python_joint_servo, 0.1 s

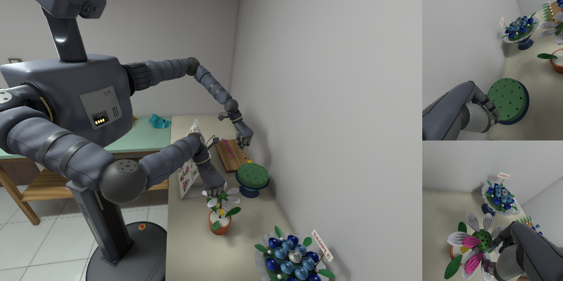R joints 74 -1 -101 86 44 -91 113, 495 89 230, -7 3 -100, 94 -34 -7, 10, tips 15 29 124, 15 64 125, 7 44 75, -10 40 66, -21 39 59. L joints 98 76 -126 96 89 -25 -1, 520 419 251, 0 0 -100, -94 34 0, 0, tips 15 -40 125, 17 -52 126, 6 -44 70, -10 -41 63, -21 -39 57. Torso joints 874. Base. Camera 664 -408 802, -30 79 -53, 92 38 5
right.servo_j([1.289, -0.021, -1.762, 1.493, 0.762, -1.582, 1.971])
right.gripper.move(0.010)
right.move_thumb(0.015, 0.029, 0.124)
right.move_index(0.015, 0.064, 0.125)
right.move_middle(0.007, 0.044, 0.075)
right.move_ring(-0.010, 0.040, 0.066)
right.move_little(-0.021, 0.039, 0.059)
left.servo_j([1.707, 1.333, -2.200, 1.681, 1.559, -0.430, -0.014])
left.gripper.move(0.000)
left.move_thumb(0.015, -0.040, 0.125)
left.move_index(0.017, -0.052, 0.126)
left.move_middle(0.006, -0.044, 0.070)
left.move_ring(-0.010, -0.041, 0.063)
left.move_little(-0.021, -0.039, 0.057)
torso.move(0.874)
base.move(0.000, 0.000, 0.000)

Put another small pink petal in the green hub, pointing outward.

right.servo_j([1.292, -0.021, -1.759, 1.496, 0.765, -1.586, 1.970])
right.move_thumb(0.015, 0.028, 0.124)
right.move_index(0.014, 0.064, 0.125)
right.move_ring(-0.010, 0.040, 0.065)
left.move_thumb(0.015, -0.044, 0.124)
left.move_index(0.018, -0.048, 0.125)
left.move_middle(0.006, -0.044, 0.071)
